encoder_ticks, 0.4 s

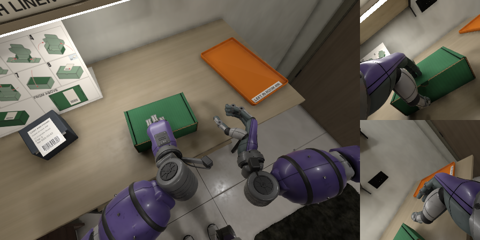R joints 42 48 -86 128 135 98 2, 415 -158 1033, 92 34 -18, 35 -94 0, 37, tips 15 21 124, 21 72 126, 4 73 125, -13 73 121. L joints 44 28 -68 118 -13 -83 71, 451 27 969, 38 -1 -93, -93 1 -38, 61, tips 15 -9 124, 20 -84 125, 4 -87 125, -12 -85 122. Torso joints 529. Base. Camera 213 61 1500, 44 -17 -88, -39 -92 -1
2529,2596,1073,3506,3583,3160,2067,37,15,21,124,21,72,126,4,73,125,-13,73,121,2548,2364,1279,3387,1895,1108,2857,61,15,-9,124,20,-84,125,4,-87,125,-12,-85,122,529,0,0,2048

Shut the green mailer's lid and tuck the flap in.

2530,2596,1073,3507,3583,3161,2066,37,15,21,124,21,73,125,4,73,125,-13,74,121,2569,2365,1286,3413,1921,1077,2845,58,15,-9,124,21,-84,125,4,-80,124,-12,-85,122,529,0,0,2048
